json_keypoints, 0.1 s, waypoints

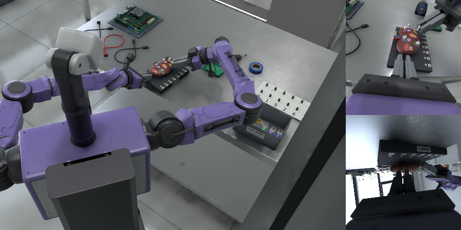R 513 -437 867, 45 75 -48, -87 50 -4, 8. L 497 -306 840, 41 -77 -49, -88 -47 0, 8. Camera -596 -8 1913, 61 -24 -76, -32 -95 4
{"right": {"points": [458.6, -527.0, 924.3, 525.3, -443.7, 867.4, 500.7, -429.6, 866.4]}, "left": {"points": [448.2, -214.0, 899.4, 484.9, -312.7, 840.1, 510.0, -299.2, 840.0]}}

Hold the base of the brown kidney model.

{"right": {"points": [460.3, -526.7, 922.5, 522.8, -441.2, 865.3, 505.5, -431.3, 864.7]}, "left": {"points": [449.0, -214.0, 897.9, 485.2, -312.6, 838.1, 511.0, -298.8, 838.0]}}
